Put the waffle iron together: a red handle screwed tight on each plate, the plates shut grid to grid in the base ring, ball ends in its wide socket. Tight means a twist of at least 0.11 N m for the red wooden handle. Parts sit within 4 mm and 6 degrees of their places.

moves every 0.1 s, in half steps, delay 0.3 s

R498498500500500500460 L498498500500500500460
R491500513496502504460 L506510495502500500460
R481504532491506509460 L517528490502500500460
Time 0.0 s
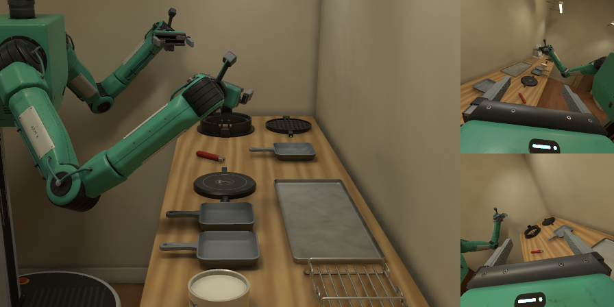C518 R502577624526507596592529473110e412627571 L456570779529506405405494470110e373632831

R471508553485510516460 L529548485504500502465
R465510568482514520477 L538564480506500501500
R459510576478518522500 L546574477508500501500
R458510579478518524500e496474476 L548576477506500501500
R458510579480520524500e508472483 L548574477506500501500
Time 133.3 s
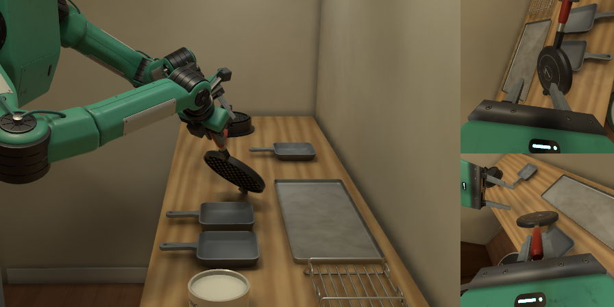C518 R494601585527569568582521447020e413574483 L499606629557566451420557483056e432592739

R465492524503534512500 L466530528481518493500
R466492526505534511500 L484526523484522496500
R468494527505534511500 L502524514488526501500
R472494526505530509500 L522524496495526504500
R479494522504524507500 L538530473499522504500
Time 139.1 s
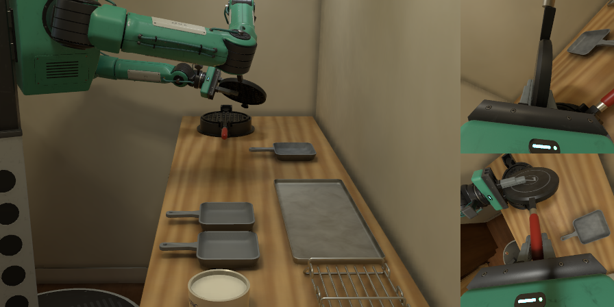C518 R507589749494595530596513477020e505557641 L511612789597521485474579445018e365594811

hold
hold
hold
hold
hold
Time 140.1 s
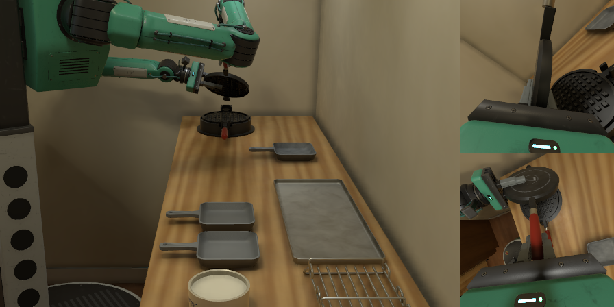C518 R499589772491595529598513487020e508557664 L498612812598521495480580443018e351593819

R500524489 L499524491
R498520493 L498520495e506520485
R498514495 L497514497
R498508495 L497510497503500499526
hold
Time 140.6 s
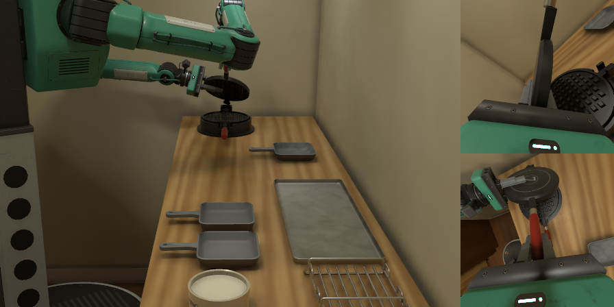C518 R499593771491595529598514487020e508559663 L499616811597522495479579442018e352595818

hold
hold
L495502496
L471494497
R499494497 L442486499
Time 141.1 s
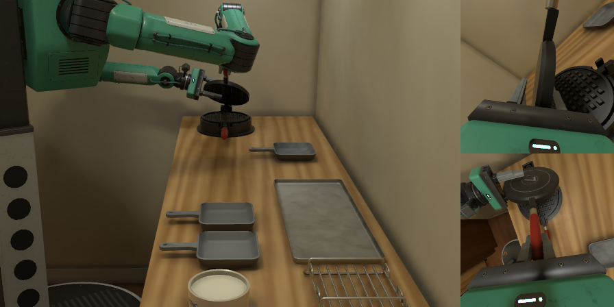C518 R499596770491595529598513487020e508561663 L499618811598521495480579443044e352597816

L416480500
R497498497503500499500 L404476500
R499510487510498497500 L399476500
R499528474517496494500 L408476501
R501550464524494492500 L441484499
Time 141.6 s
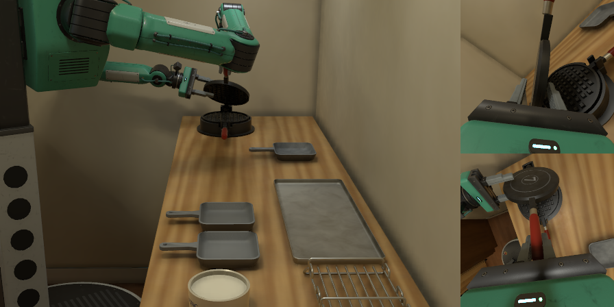C518 R499596770491595529598513487020e508561663 L488617811598522495480579443044e341596817

R501566458532494489500 L475490497
R501576458533494487500 L495496496
R500578461533494487500 L499498497
R498582467532496489500
R498580471530496488500
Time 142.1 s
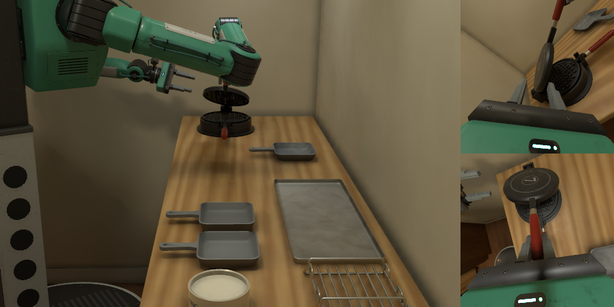C518 R499607764496590543599508493020e509570648 L470612812598522495480579443044e323589817

R499574476527498491500
R498562482523498496500
R499548487518498498500
R499532491511500498500
R498516495506500500500
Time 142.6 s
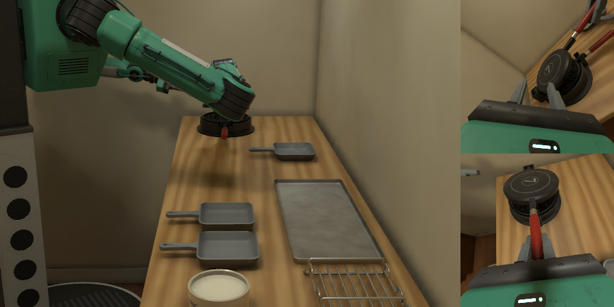C518 R499628757502574567600499498020e502587627 L470612812598521495480579443044e323589817

hold
hold
hold
hold
R500496496498500499500
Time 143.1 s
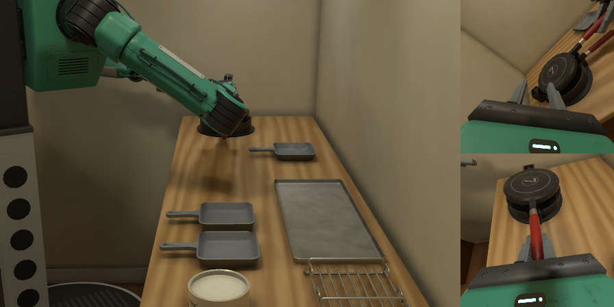C518 R499637756503566575600499498020e498594621 L470612812598521495480579443044e323589817

hold
L498496495
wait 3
R498506499502500501500
R500516500506500500500
R500528500511500500500
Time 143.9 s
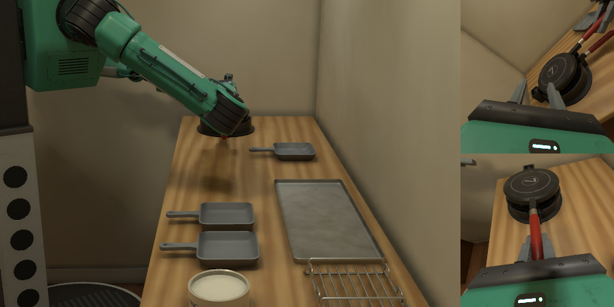C518 R499637756503566575600498498020e498594621 L470612812598521495480579443044e323589817

R500534500513500499500
R498530499511500500500
R499520497507500498500
R499510497503500499500
hold
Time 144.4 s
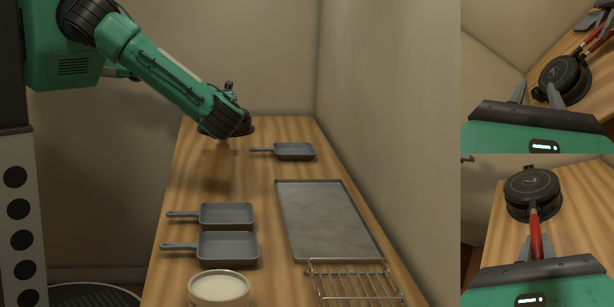C518 R499643756502560580600498498020e495597620 L470612812598521495480579443044e323589817

hold
hold
R500500496
R500498496500500500522
R500496496
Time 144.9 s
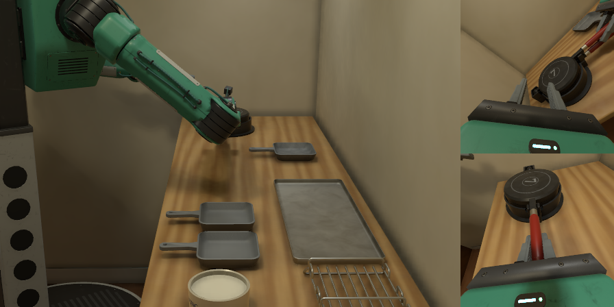C518 R499645756503558582600498498020e493599619 L470612812598521495480579443044e323589817

R500496496
hold
R498494495
R498478478e509486482 L494490498
R499458459e513474460 L488480498
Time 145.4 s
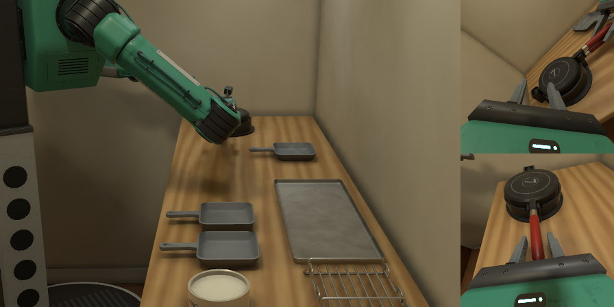C518 R499645756503558582600498498042e493599619 L470612812598521495480579443044e323589817

R497434441e514464441 L484472496
R494418431e513456432 L482468497
R496410428e514450430 L481468499
R497410430e513446432 L482470497
R498420444e511450444 L484474498
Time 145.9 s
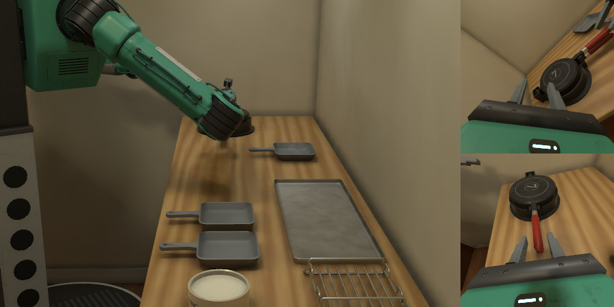C518 R499635747503558582600498498042e495595611 L467609812598521495480579443044e321587818

R497436456e507458460 L488478498
R499466476e504478478 L494488500
Re502492494
R498498499
hold
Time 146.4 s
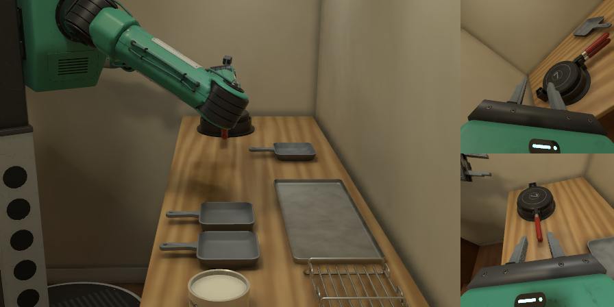C518 R498615732503558582600498498042e498582595 L464602812598522495480579443044e317583819

hold
hold
R499500497
R501500498
R501500498
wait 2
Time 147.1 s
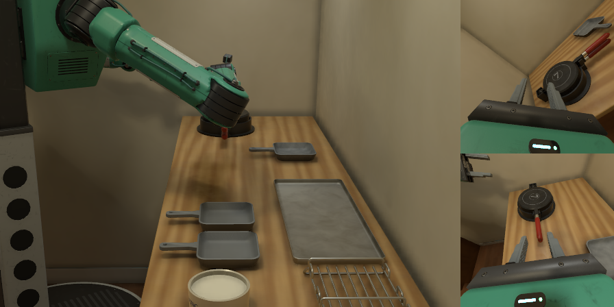C518 R498615732503558582600498498042e498581594 L464602812598521495480579443044e317582819

hold
hold
hold
hold
hold
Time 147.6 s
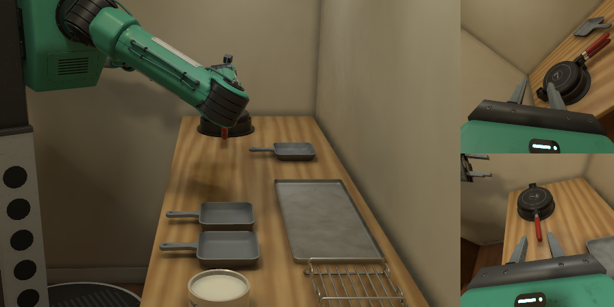C518 R499615732503558582600498498042e498581594 L464602812598521495480579443044e317582819

hold
hold
hold
hold
hold
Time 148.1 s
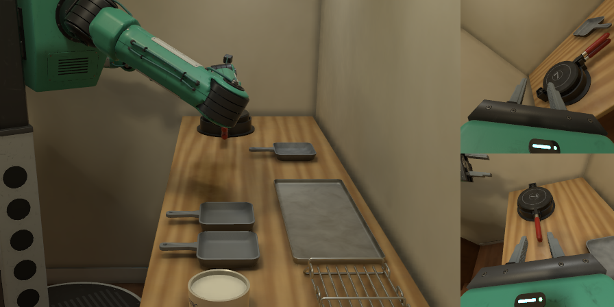C518 R499615732503558582600498498042e498581594 L464602812598521495480579443044e317582819

done
